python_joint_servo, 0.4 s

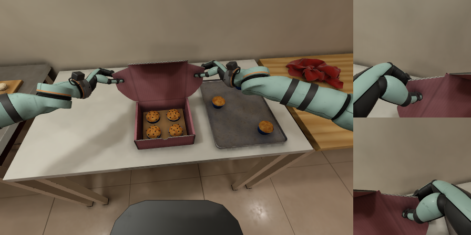R joints 59 57 -63 100 45 -19 117, 572 -75 201, 11 90 -42, 99 -12 0, 1, tips 13 32 105, 20 45 106, 6 46 106. L joints 48 76 -59 112 19 -18 146, 543 198 201, 29 -86 -42, -95 -32 0, 2, tips 13 -31 105, 18 -44 106, 3 -47 105. Torso joints 303. Base. Head 0 50. Camera 105 0 572, 59 0 -81, 0 -100 0
right.servo_j([1.036, 1.001, -1.100, 1.749, 0.779, -0.327, 2.042])
right.gripper.move(0.001)
right.move_thumb(0.013, 0.032, 0.105)
right.move_index(0.020, 0.045, 0.106)
right.move_middle(0.006, 0.046, 0.106)
left.servo_j([0.838, 1.330, -1.021, 1.954, 0.339, -0.314, 2.555])
left.gripper.move(0.002)
left.move_thumb(0.013, -0.031, 0.105)
left.move_index(0.018, -0.044, 0.106)
left.move_middle(0.003, -0.047, 0.105)
torso.move(0.303)
base.move(0.000, 0.000, 0.000)
head.move(-0.001, 0.873)

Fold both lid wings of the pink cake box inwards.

right.servo_j([0.789, 0.837, -0.797, 1.919, 0.524, -0.847, 2.378])
right.gripper.move(0.000)
right.move_thumb(0.014, 0.047, 0.099)
right.move_index(0.019, 0.041, 0.103)
right.move_middle(0.004, 0.038, 0.102)
left.servo_j([0.633, 1.186, -0.766, 2.113, 0.378, -0.849, 2.718])
left.gripper.move(0.000)
left.move_thumb(0.014, -0.045, 0.099)
left.move_index(0.016, -0.035, 0.102)
left.move_middle(0.003, -0.041, 0.103)
